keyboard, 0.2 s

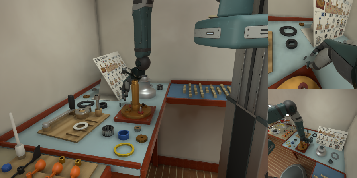R -70 348 964, -29 93 -21, -31 12 94, 14, tips 15 26 124, 15 67 125, 6 43 74. Base. Camera 408, -1 30 95, 100 4 0

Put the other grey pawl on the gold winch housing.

> f5 s2 k2 e7 j6 index 0 1 0
